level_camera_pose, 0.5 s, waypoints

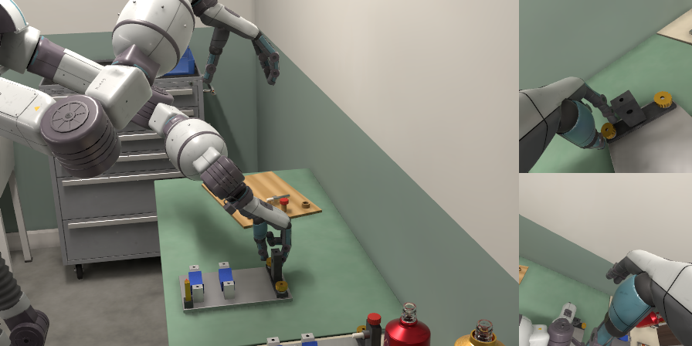R -51 370 1521, 0 100 0, 100 0 3, 119, tips 21 -14 152, 30 130 154, 6 130 155. L 19 845 1539, 0 100 1, -98 0 -19, 1, tips 2 -43 153, 42 -73 155, 9 -55 88. Camera 892, -1 37 93, 100 2 0
R487592630500600500600500503119t500500500i500500500m500500500 L505711635500600501402500481001t500500500i500500500m500500500

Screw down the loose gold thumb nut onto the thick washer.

L505711635500600501402500481014t519508499i482493499m500500499
